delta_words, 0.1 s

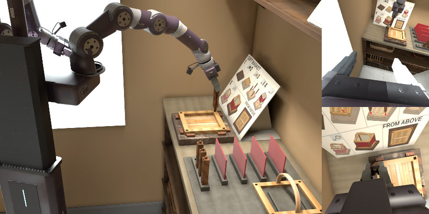R 270 740 1665, 43 90 4, 11 -1 -99, 21. L -367 592 1689, 82 54 18, 21 1 -98, 94. Base. Camera 1762, 0 45 89, 100 0 0

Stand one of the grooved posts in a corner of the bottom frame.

R down 6 near 1 close 21 L right 0 tipaway 0 B500500500
